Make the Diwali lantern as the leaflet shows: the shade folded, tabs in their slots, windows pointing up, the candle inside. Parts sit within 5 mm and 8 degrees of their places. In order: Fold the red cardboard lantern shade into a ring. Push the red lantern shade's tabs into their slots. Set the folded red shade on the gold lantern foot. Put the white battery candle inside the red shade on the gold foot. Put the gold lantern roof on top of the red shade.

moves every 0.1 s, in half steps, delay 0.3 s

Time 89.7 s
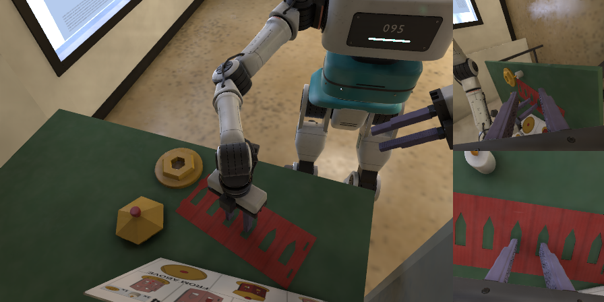C552 R499685338500600500581500441044e498629412 L582643369419557513551580468040e706626378

R500510500
R500506500
hold
R500502500500500500485
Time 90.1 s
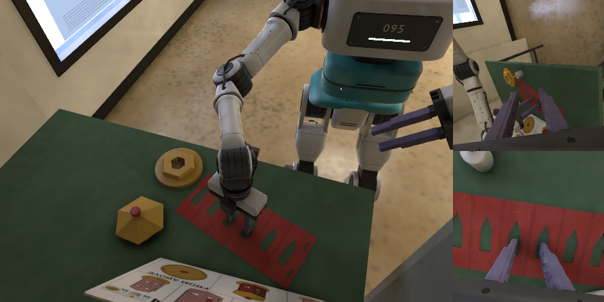C552 R499688338500600500581500441044e498631412 L582643369419557513551580468040e706626378

hold
hold
hold
hold
R500502500500500500495
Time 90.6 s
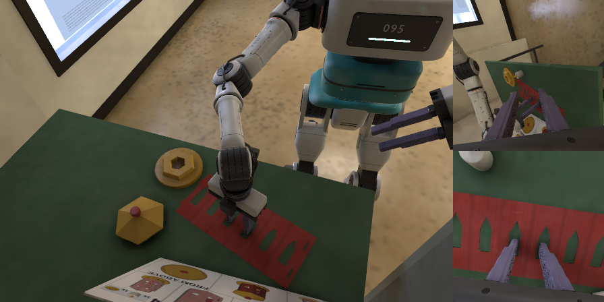C552 R499688338500600500581500441033e498631412 L582643369419557513551580468040e706626378

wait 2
R500488500 L499502503501502508500
R500470500 L500504504502502514500
R500436500 L500508504500502515500
R503410501500498500500 L500506504500502515500
R513408505499486503500 L501506506501502517500
